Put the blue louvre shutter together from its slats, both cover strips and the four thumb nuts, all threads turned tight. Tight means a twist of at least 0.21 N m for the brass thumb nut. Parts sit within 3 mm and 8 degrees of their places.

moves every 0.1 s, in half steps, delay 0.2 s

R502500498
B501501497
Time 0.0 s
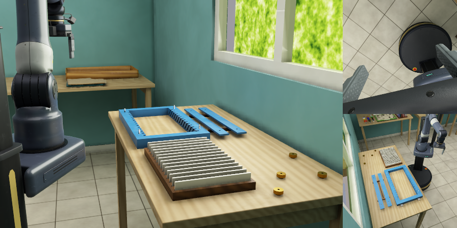C514 R386536615500600500596500472110e397461533

B504502490
R500498500 B508505481
B512507471
B515509462
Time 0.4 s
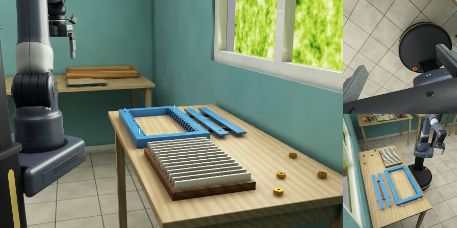C514 R388536615500600500596500470110e397461533

B518511453
R502500500 B522513446
B525514438
B527515432
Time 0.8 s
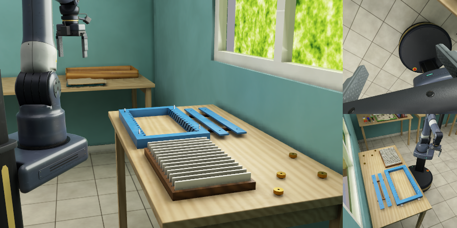C514 R400536624500600499591500459110e399461540

B529516427
B531517423
B532518420
B533518419
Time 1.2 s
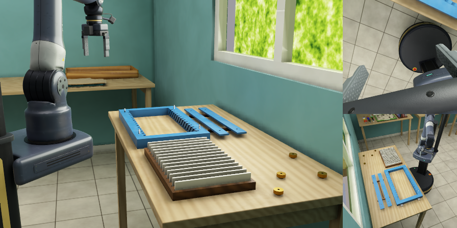C514 R424536633500600499581500441110e405461551

B533518419
B533517420
B531517422
B530517426
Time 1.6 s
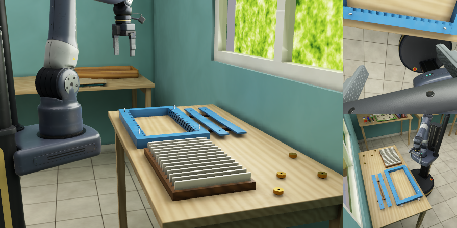C514 R453536638500600499564500423110e414461563

B528516430
B526514436
B523513442
B520511450
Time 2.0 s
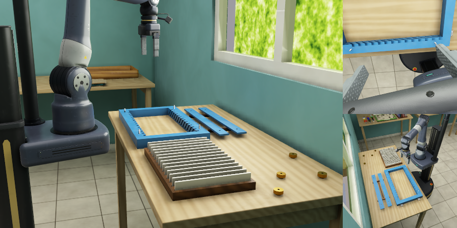C514 R476536638500600499548500412110e425461572

B516510459
B513508467
B509506476
B506503485
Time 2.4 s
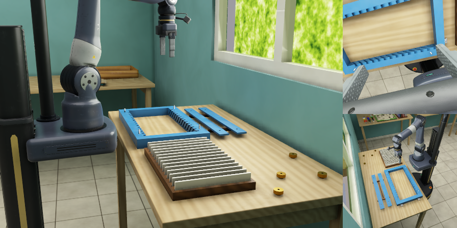C514 R496536633499600500532500405110e434461577

hold
hold
hold
hold
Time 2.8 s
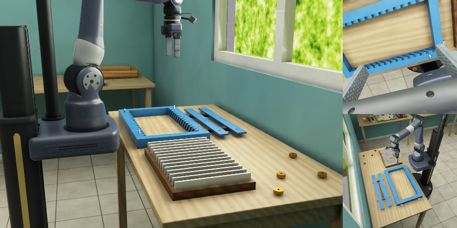C514 R500536631499600500529500404110e437461578

hold
R501504466500502500460
R503512432500502500460
R505526409500504500460
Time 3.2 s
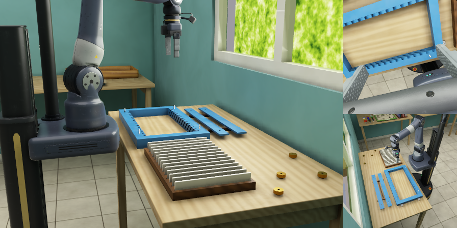C514 R500536630500600500529500404110e437461577

R505542403500504500460
R505556405500504500460
R505564409500504498460
R505574413500502498460
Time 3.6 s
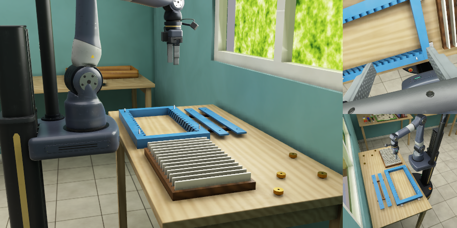C514 R501543611499600500526500404078e432459571

R506582419500502500460
R504586425498502500462
R505590431
R503594438500498498500
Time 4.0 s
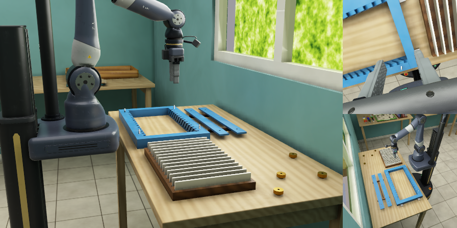C514 R502560593499600501524501403042e433459569

R504596442500496500500
R502590448500496500500
R503582458500496498500
R502570468498496498500
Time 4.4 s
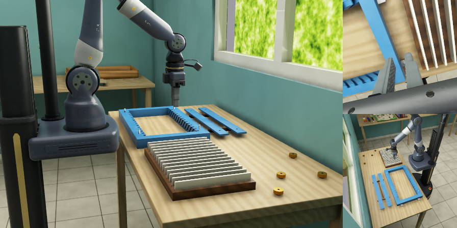C514 R503580580499600501526501403018e443461569

R500556476498496500500
R499530486
hold
hold
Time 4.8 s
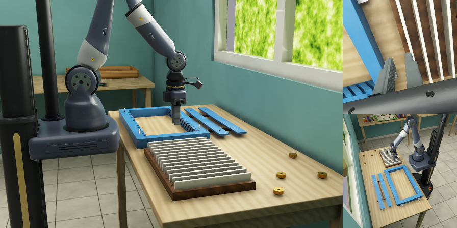C514 R504594574499600500529500404018e456465569

hold
hold
R500500500
R504510494
R507528483
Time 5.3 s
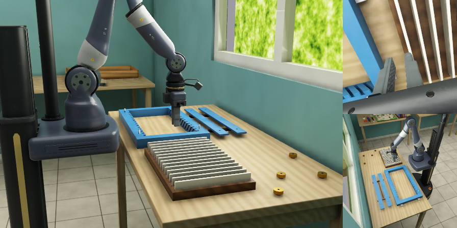C514 R503595574500600500529500404018e457466569

R508544477
R507550481
R505550490
R502548496
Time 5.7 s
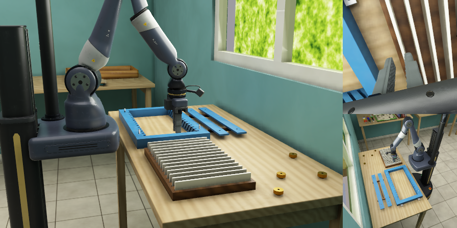C514 R505600571500600500529500404018e463468568

R500540498500500498500
R498522498
R498508498
hold
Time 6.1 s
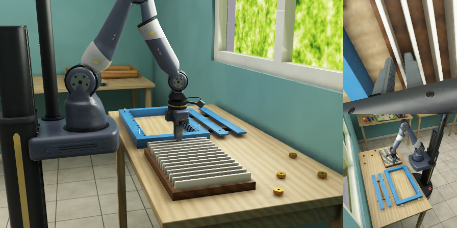C514 R505611570500600500529500404018e473474568

hold
R500498500500500500482
hold
hold
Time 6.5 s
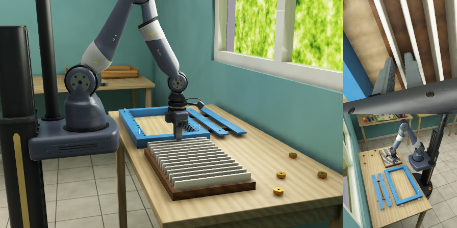C514 R505611569500600500528500404018e474474568

hold
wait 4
R498498498
hold
hold
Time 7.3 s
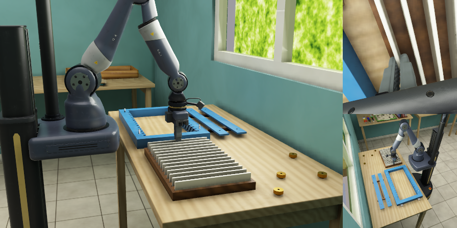C514 R506611570500600500529500404005e474474568

hold
R500492500
R500482500
R498466498
R498452500
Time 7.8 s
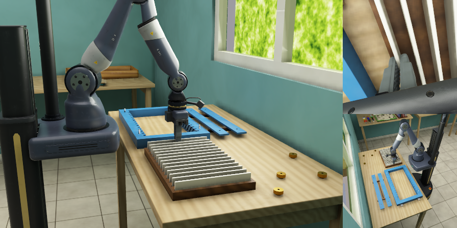C514 R505610570500600500528500404005e473474568

R495440514
R490436533502500500500
R483442560506500502500
R476454582510500503500
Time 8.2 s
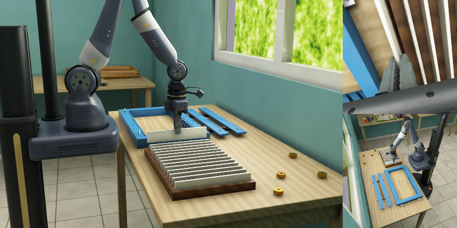C514 R505601571500600500528500404005e464469568

R473468596516500505500
R472476602523500506500
R470484605525500506500
R470490607525500506500
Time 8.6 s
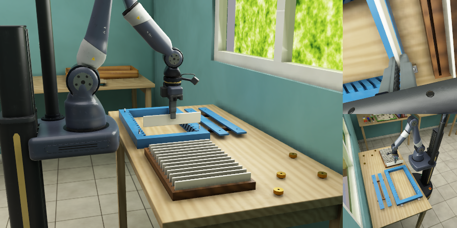C514 R500591587499600507528507404005e453464572

R470496609525502506500
R472498608527502506500
R472502606527500506500
R472504604525500506500
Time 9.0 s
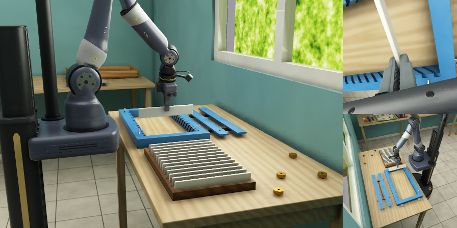C514 R493589613494597525527526407005e451464577

R472506604524500504500
R472508604526500504500
R472510606527502506500
R472512604525502506500
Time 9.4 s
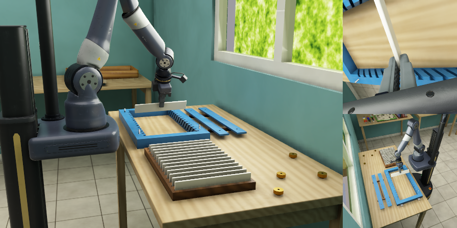C514 R487590635490590542526543413005e453466584

R474516602525500506500
R474518602525500506500
R474522602524502504500
R475524596524502504500
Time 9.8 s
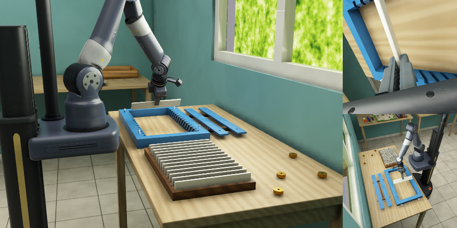C514 R481592658486581557523559422005e457471595

R478528584518500505500
R483528571510500501500
R488528553
R491524537502500500500
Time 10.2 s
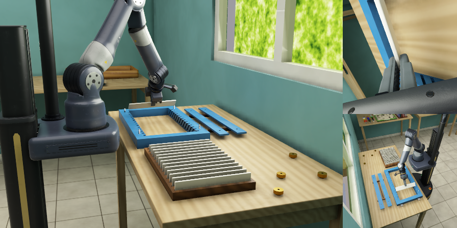C514 R475598678484571568520570432005e461479608

R495514516
R498504502
hold
hold
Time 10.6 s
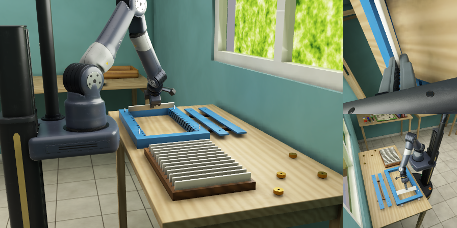C514 R474602685484571569520571432005e461484615

R500508506500502500500
R499516514
R495516512
R494510506
R494508506500500500500
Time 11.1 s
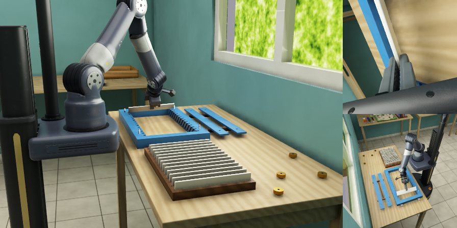C514 R474604687484571569520571432005e462486617

R495512510498498502500
R495520518498496504500
R494528527498496506500
R492532529
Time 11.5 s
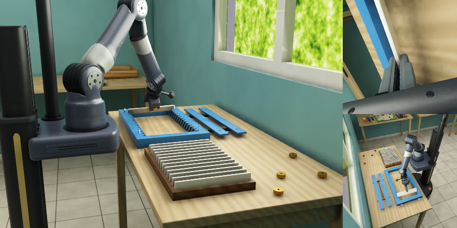C514 R473606689484571569520570432005e462488620

R492528527
R495516514500500500500
hold
hold
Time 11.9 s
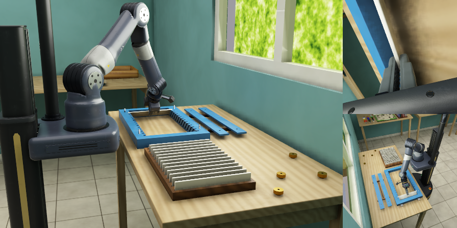C514 R471613695481571568519570432005e463495625

hold
hold
hold
R502498496
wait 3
R500498496500500500510
R500498496500500500509
hold
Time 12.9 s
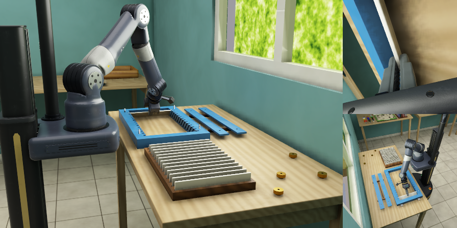C514 R471614696480571568520571432005e463495626

hold
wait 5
R498498500
hold
hold
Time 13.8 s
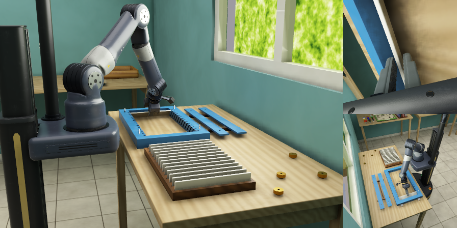C514 R471614696480571568520570432014e463495626

hold
R505482482
R511464461500500500504
R517454438498500500500
R520456422492500499500
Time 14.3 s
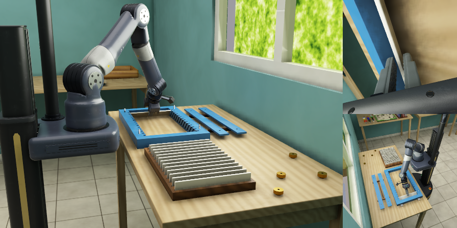C514 R471612695480571568520570432014e463494625

R525460406486500495500
R528468396481500493500
R528476390479500494500
R529480387477500494500
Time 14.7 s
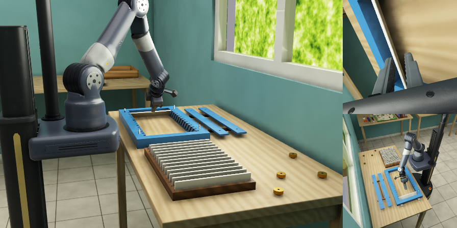C514 R476603679482575564521566428018e463483613

R529482385477500494500
R529486387477500494500
R529488387477500494500
R529488385477500494500
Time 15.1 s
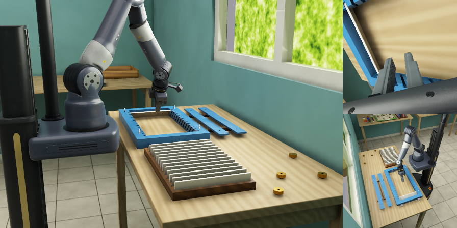C514 R482599658485583553523555420018e461474599

R529490383477500494500
R531492383477500494500
R531492385475500494500
R531492385475500494500
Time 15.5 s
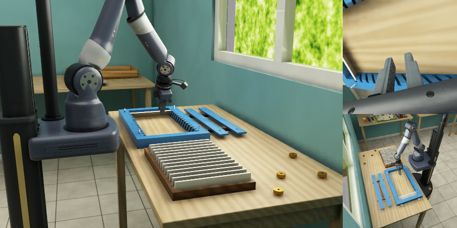C514 R488596634489591540525541412018e459469587

R529494385477500494500
R529494383477498494500
R531496385477498494500
R531496385477500494500
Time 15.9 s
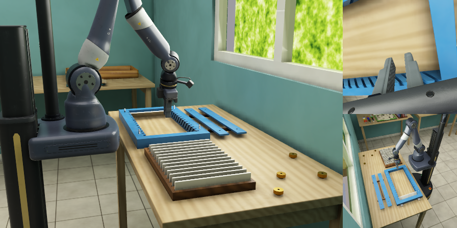C514 R495594607494597522527523407018e456466578

R531496387477500494500
R528498394479500494500
R525500410486500495500
R519500432
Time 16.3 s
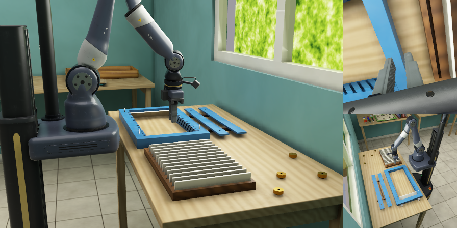C514 R502593583498600507528508404018e456465570

R511500461496500498500
hold
hold
R500500500
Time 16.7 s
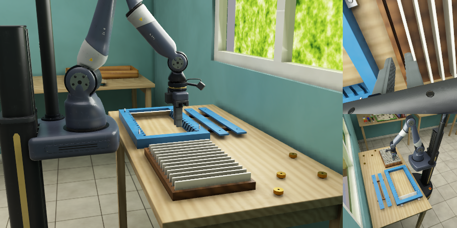C514 R505593568500600501528501404018e457466566

hold
hold
R500500500
hold
R500500500
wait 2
R503522488
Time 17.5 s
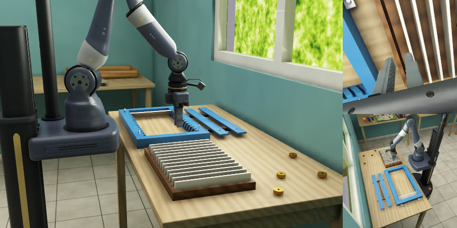C514 R506594568501600500528500404018e457466566

R506544475500500502500
R506554475
R505554484
R501552492
R500546496
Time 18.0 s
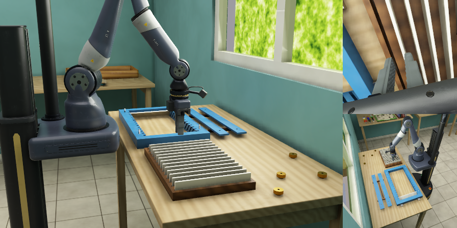C514 R507601564499600500528501404018e465469564

R498528498
R498514500
hold
R500500500
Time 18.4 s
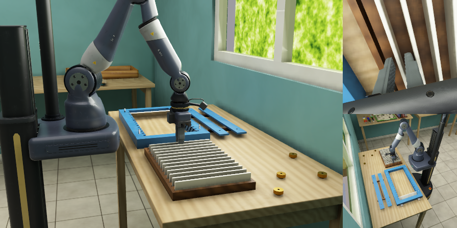C514 R507611563499600500528500404018e474475563

R500498500500500500482
hold
hold
hold
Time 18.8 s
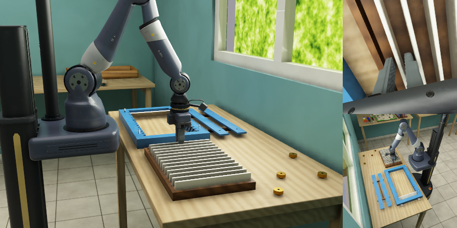C514 R507611563499600500528500404018e475475564

hold
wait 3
R498492498
R500482498
R500466500
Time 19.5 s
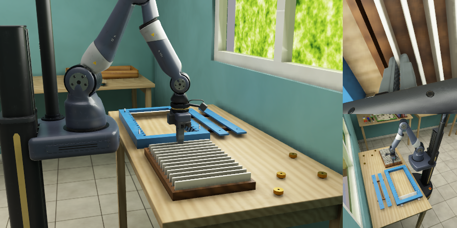C514 R507611563499600500528500404005e475475564

R498454502
R493440517
R489432537
R481438568506500502500
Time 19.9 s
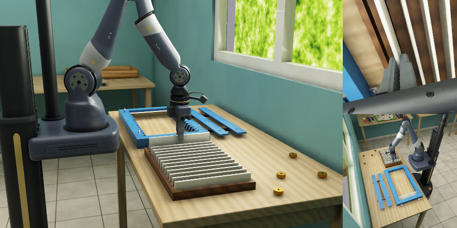C514 R507603564500600500528500404005e469471564

R475454592514500503500
R470468607520500504500
R469478613525502506500
R469488613527502506500
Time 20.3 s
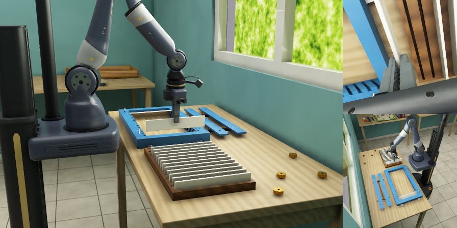C514 R503591580499600506528506404005e456465569

R469494615529500508500
R469498617529500508500
R469500617529500506500
R469504615527502506500
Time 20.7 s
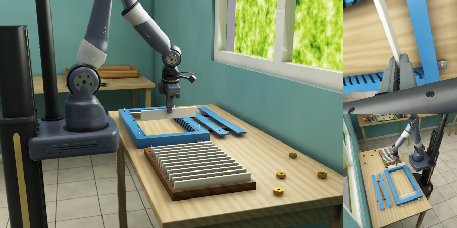C514 R496589604494597524527525407005e452464574

R469506615527502506500
R469510615529500506500
R471512615529500506500
R470514611527502506500
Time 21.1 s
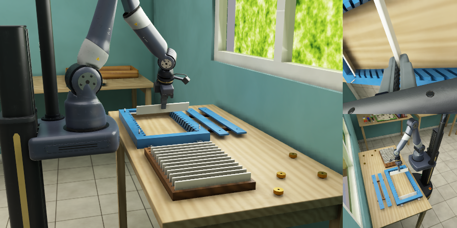C514 R489590629490590542525543413005e454466581

R471518613527502506500
R472522608527502506500
R474526606526502504500
R477528596520500502500
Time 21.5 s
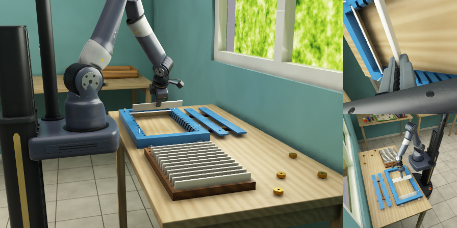C514 R482593654486580559522560423005e459471593

R480530580514500503500
R485530559
R489528541
R496516520
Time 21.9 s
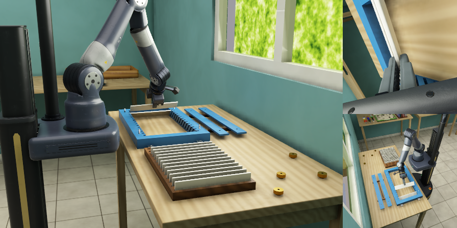C514 R477599673484571568520570432005e463479606

R498506504
hold
hold
hold
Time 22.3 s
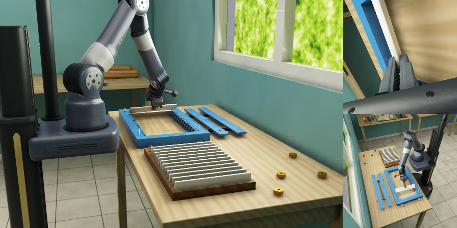C514 R476602677484571569519570432005e464483612

hold
hold
R500498496
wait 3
R497506508
R495512516
R493514515
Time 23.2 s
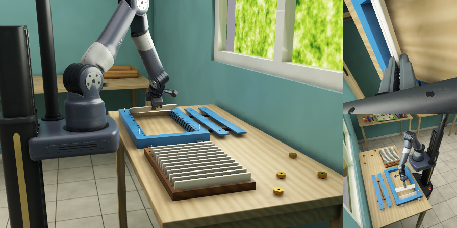C514 R476602677484571569519570432005e464483612

R493508509
R494508506500498502500
R495512510
R496520520500496504500
